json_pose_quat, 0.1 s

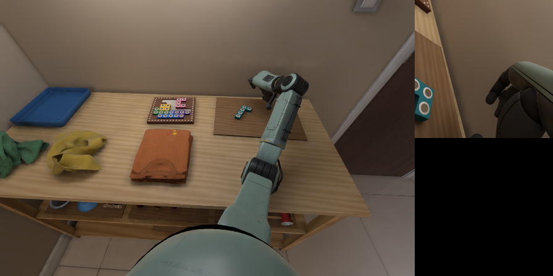R 873 -193 82, 53 -13 -84, 68 66 33, 35, tips 21 19 135, 21 94 137, 8 52 89, -13 48 79. Base. Camera 108 6 586, 66 5 -75, 8 -100 0
{"arm": {"position": [0.873, -0.193, 0.082], "rotation": [0.281, 0.409, 0.866, 0.057], "gripper": 0.035, "thumb": [0.021, 0.019, 0.135], "index": [0.021, 0.094, 0.137], "middle": [0.008, 0.052, 0.089], "ring": [-0.013, 0.048, 0.079]}, "base": [0.000, 0.000, 0.000]}

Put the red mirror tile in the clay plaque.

{"arm": {"position": [0.877, -0.258, 0.074], "rotation": [0.261, 0.512, 0.818, 0.024]}}
